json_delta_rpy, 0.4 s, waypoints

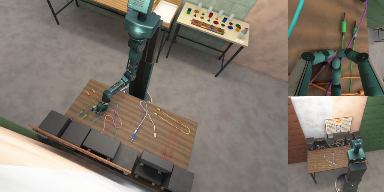R 501 -202 22, 38 -61 -70, -55 -75 36, 12, tips 0 -15 152, 12 7 152, -12 7 152. Base. Camera 870 305 1374, -47 -10 -88, -39 91 11

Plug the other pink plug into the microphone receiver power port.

{"arm": {"position": {"x": -6.7, "y": 6.4, "z": 13.3}, "rotation": {"roll": -1.5, "pitch": -1.0, "yaw": 0.0}, "grip": 0.14, "thumb": {"thumb_x": 0.0, "thumb_y": -4.4, "thumb_z": 0.5}, "index": {"index_x": 4.0, "index_y": 2.0, "index_z": 0.0}, "middle": {"middle_x": -4.0, "middle_y": 2.0, "middle_z": 0.0}}, "base": {"forward": 0.1, "left": 0.0, "turn_left": 0.0}}
